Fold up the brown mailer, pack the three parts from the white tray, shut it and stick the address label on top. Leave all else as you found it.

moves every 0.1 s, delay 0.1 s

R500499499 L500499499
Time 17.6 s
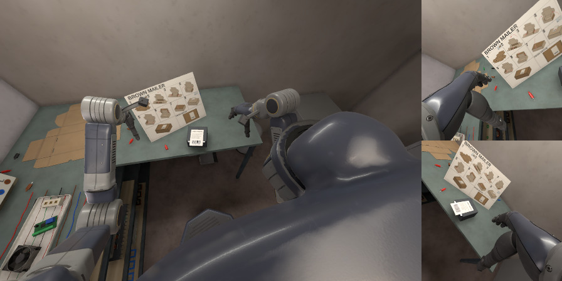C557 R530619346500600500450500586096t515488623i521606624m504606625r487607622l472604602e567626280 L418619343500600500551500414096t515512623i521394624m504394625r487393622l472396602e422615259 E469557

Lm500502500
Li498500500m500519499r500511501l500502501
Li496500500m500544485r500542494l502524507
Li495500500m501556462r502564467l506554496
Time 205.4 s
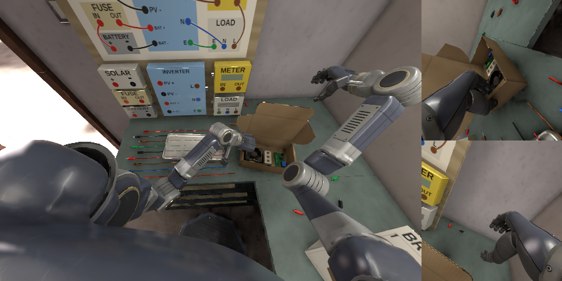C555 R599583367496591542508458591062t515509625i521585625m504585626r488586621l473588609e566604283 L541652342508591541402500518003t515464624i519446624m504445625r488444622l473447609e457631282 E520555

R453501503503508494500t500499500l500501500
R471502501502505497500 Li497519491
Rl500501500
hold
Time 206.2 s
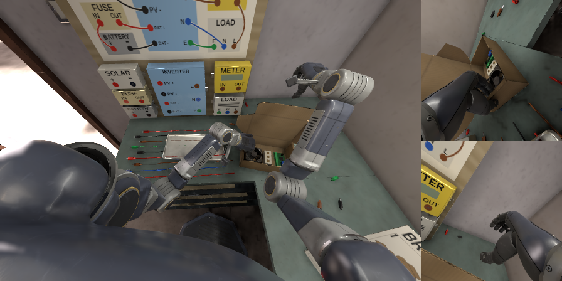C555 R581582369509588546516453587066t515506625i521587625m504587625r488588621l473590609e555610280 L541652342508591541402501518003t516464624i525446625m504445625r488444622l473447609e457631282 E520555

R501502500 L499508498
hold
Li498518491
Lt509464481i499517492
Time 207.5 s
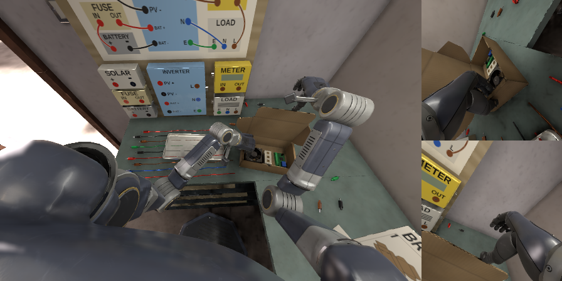C555 R580588354510588546519453586065t515507625i521587625m504587625r488588621l473590609e553619270 L541652342508591541402501518004t516463624i522445625m504444625r488444622l473447609e457631282 E520555

R494512468t500498500 Li498518491
R495517475501500500500t499496499
R495521479503500500500t499494499
R496524482504500499500t499493499 Li501516493
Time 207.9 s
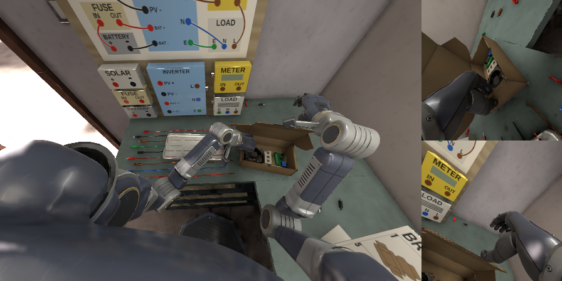C555 R577593340511587547519451585062t515511625i521587625m504587625r488588621l473590609e552627256 L541652342508591541402501518004t515463624i519445624m504444625r488444622l473447609e457631282 E520555

R497526485505500499500t500491500
R499529491505500499500t500490500
R501530499t500489500 Li497518491
R502526508499500500500t500488500
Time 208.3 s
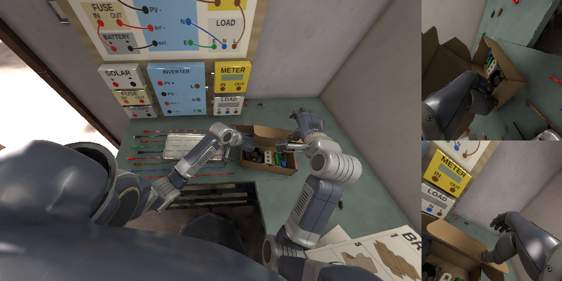C555 R575603334512583554518445581061t515511624i521587625m504587625r488588621l473590609e551633236 L541652342508591541402501518003t516464624i524446625m505444625r488444622l473447609e458631282 E520555

R503522515495500501500
R504519520492500502500t499490499 Li499517492
R505515522490500502500t500502500i500494500m500495500r500495500l500496500
R505512519490500502500t500505500 Li501516493
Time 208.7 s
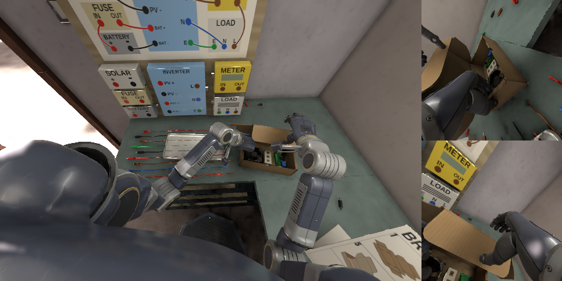C555 R576612339511587548519451585071t515501624i521587625m504587625r488588621l473590609e551633237 L541652342508591541402501518004t515463624i519445624m504444625r488444622l473447609e458631283 E520555

R504509516491500502500t500507501m500495500r500495500l500496500e497493527 Li503515494
R504508514492500501500t500506500i500495500m500495500r500495500l500496500
R503506512492500501500t500501500i500495500m500495500r500495500l500495500 Li499517492m500510495
R503504510492500502500i500495500m500495500r500495500
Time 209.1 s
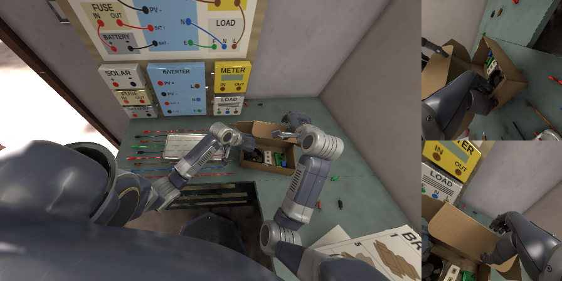C555 R578617345508594534520466592058t515507624i521580625m504581626r488581621l473583609e551629252 L541652342508591541402501518004t516463624i522445625m504444625r488444622l473447609e458631283 E520555

R502503508493500502500i500495500m500495500r500495500l499496500
R502503507494500501500i500495500m500495499r500495500l499496500
R502502507494500501500i500495500m500495499r500495500l500495500
R502502507494500501500i500495500m500495500r500495500l500495500
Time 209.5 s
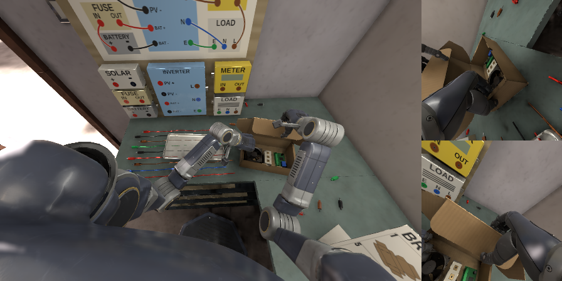C555 R579618348505597523521477595054t515505624i521574625m504574625r488575621l472578609e551625260 L541652342508591541402500518004t515463624i519445625m504444625r488444622l473447609e458631283 E520555

R502502507494500501500i500495500m500496500r500495500l500495500
R502502507494500501500i500495500m500496500r500495500l500495500
R502502507494500501500i500495500m500495500r500495500l500495500
R501502506495500501500i500495500r500495500l500495500
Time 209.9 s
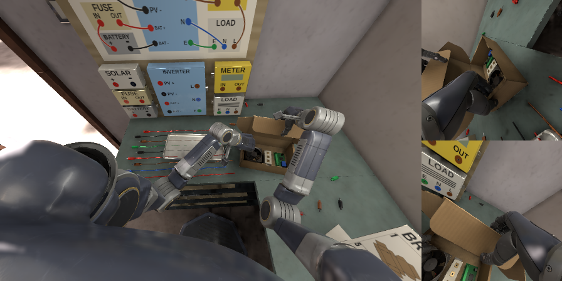C555 R579618351503599514522485597049t515505624i521569625m504570625r488569621l472572609e552622265 L541652342508591541402500518004t515463624i519445625m504444625r488444622l473447609e458631283 E520555

R501502506496500501500i500495500m500496500r500495500l500495500 Lt508465482i501516493
R501502505497500501500i500495500m500495500r500495500l500495500
R501502503i500495500r500495500l500495500
R501502502499500500500i500495500m500496500r500495500l500495500 Li498517492
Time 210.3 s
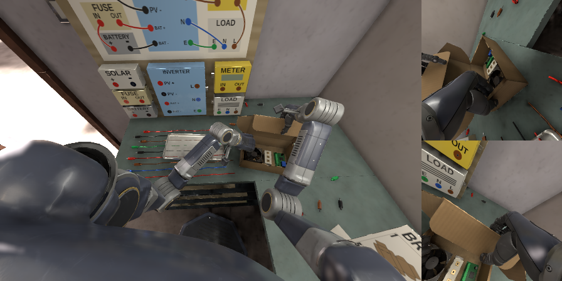C555 R580619353501600507522493597044t515504624i521563625m504565625r488563622l473566609e553619270 L541652342508591541402501518004t516463624i522445625m504444625r488444622l473447609e458631282 E520555

R501502502498500500500i500495500m500495500r500495500l500495500 L500507499499500501500t504476490i498512495m501506497r500504498
R501503502i500495500r500495500l500495500 L499503498499502501500t501494498i499503499m500502499r500501500
R501503501i500495500m500495500r500495500l500495500 L499499498499504501500t500501500i499499500m500499500r500499500l500499500
R500503500i500495500m500495500r500495500l500495500 L499496499t500502500i500498500m499498500r500497500l500497500
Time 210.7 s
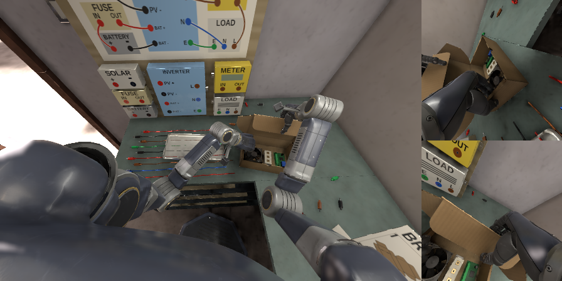C555 R580619353501600504522496598038t515505624i521557625m504559625r488557622l473560609e553618271 L541651342508591541402500520004t516464624i523445625m504444625r488444622l473447609e457631283 E520555

R500502499i500495500m500495500r500495500l500495500 L497489499498498499500t500503500i500497500m500496500r500496500l500496500
Rm500495500l500496500 L491475499495492495500t500505500i500495500m500495500r500493500l500494500
Rt500511500i500498499m499500500r500495500l500494500 L483469501492488492500t500513500i500486499m500489499r500487500l500486500
Rt501526498i499491496m500498498r500498499 L477478505491486492500t500519500i499479498m501483500r500483500l500481501
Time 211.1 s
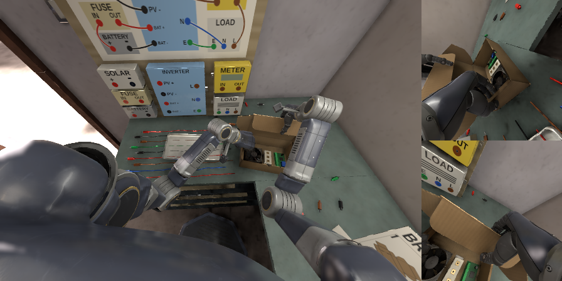C555 R579620353501600504522496598033t515505624i521552626m504553625r488552622l472554609e552618270 L539646341510592537401504517013t516468624i523439626m503440625r488439622l473443609e457630283 E520555

Rt502540493i498485492m500494496r500496498 L474488508491486492500t499518500i499479499m500480500l499483501
Rt503543489i498480490m501492495r501493497 L472493510491486492500i499488500r500488500l500484500
Rt502530491i499481490r501493497 L471494511490486492500i499496501m500493500r500492500l500490499
Rt503527490i499476487m501489497r501497499l500499500 L471494510490486492500i499500501r500495500
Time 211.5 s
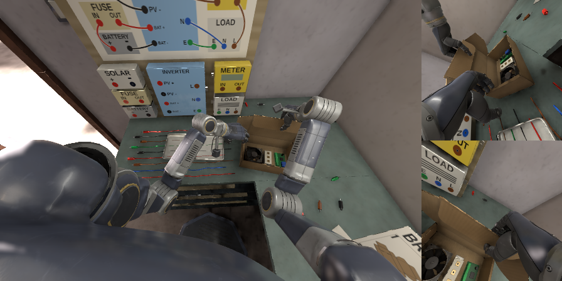C555 R580621353501600504522496598005t515528622i518547623m504549622r488548621l472550609e552618269 L528639344515595527402517494053t515487624i522418624m504420625r488422622l472422610e455632278 E520555

Rt503528490i498476487 L472494511491486492500
R499499499t503530489m501488497 L477494515491486492500
Rt503532488i497479488 L485492520491486492500
Rt503533487 L498489528491486492500
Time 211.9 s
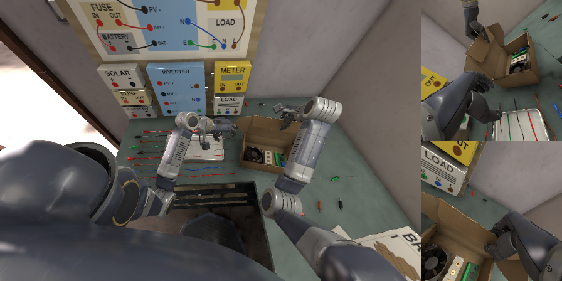C555 R580620353501600505522495597004t515526623i521544623m503545623r488546620l473549609e552619269 L517637350523596516409526470056t515489624i521418625m504418625r488417622l473416609e454632276 E520555

L509487534491486492500
L516485538491486492500
Ri497481489m501491494 L519484539491486492500
L522484536492485492500
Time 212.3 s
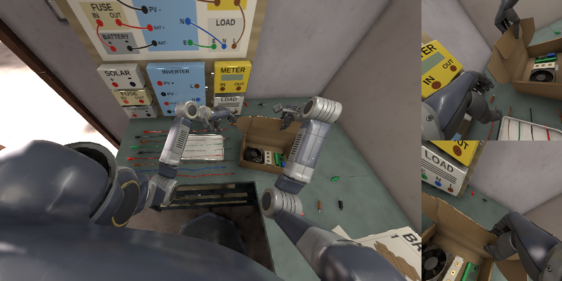C555 R580620353501600505522495597004t516526624i521544623m504545624r488546620l473549609e552619269 L520631364532594508421531447056t515489624i521418625m504418625r488417622l473416609e456629287 E520555

L526487529492485492500
L536492512492486492500e512493513
L539496496493489493500
Rt502533487m501490493r500499499 L524498488497494496500
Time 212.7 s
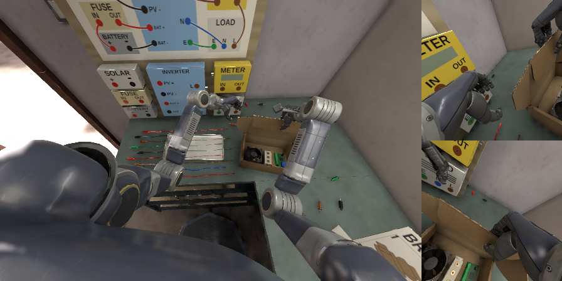C555 R580620353501600505522495597004t516526623i521544624m505545624r488546620l473549609e552619269 L533626376542591502439530427056t515489624i521418625m504418625r488417622l473416609e461624297 E520555

L506500486
L497501484
L497500482
Ri497482490m501489494 L499500479
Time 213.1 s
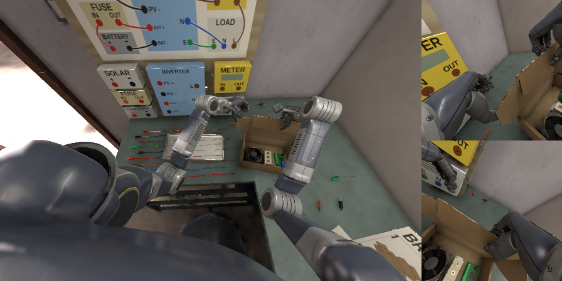C555 R579620353501600505522495598004t516526623i521544623m504545623r488546620l473549609e552619269 L538625371545589502444530423055t515488624i521418625m504418625r488417622l473416609e462626294 E520555

L503501477
L508501477t502501501
L512500479
Ri498484491m501488492 L515500481t503502501
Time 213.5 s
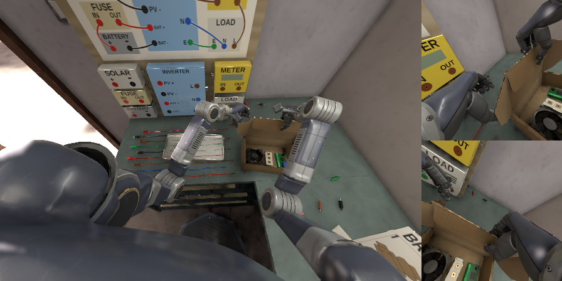C555 R580620353501600505522495598004t515525624i521543623m505545624r488547620l473549609e553619269 L539626362545589502444530423055t513488624i521418625m504418625r488417622l473416609e461628288 E520555

L518500483
Ri498485492r501497498l501498499 L520500487t505501500
L515500492t507500500
L498499500t507498500
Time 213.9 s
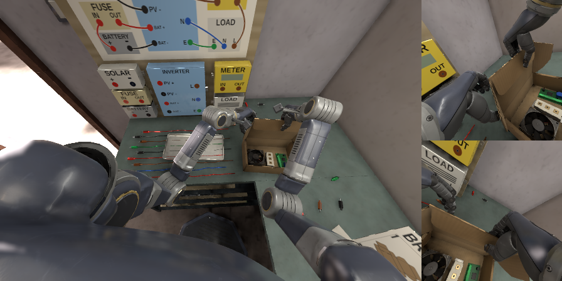C555 R580620353502600505521495598004t514525624i520543623m504545624r488548620l472549609e553618270 L546626356545589502444530423059t511491625i521418625m504418625r488417622l473416609e463629286 E520555

R499499499t503523493i499490495m501491495r500498499l500499500 L483498508t508497500
R498496498t501506499i500498499m500498499r500499500l500500501 L479495514t506497500
R498493497t500499500i500501500m500501500r500501500l500501500 L482491517t504497500
R499492497t500498500i500502501m499503500r500503500l501501499 L487488517t500498500
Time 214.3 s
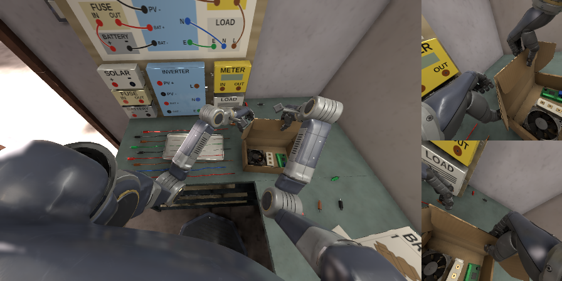C555 R580620353501600504521495598005t514524624i520543623m504545624r488548620l472549610e552618270 L542625359545589502444530423057t518490625i521418625m504418625r488417622l473416609e461629287 E520555

R500492497t500498499i500504501m500504500r500504500l499505500 L492488513t497500500
R500490497t500498499i500507501m500508500r500508500l500506500 L496493507t496500500
R499489497t501494500i501524500m500519501r500516501l500521500 Lt497501500
R499487498t502486500i501535499m500533500r499526501l502531498
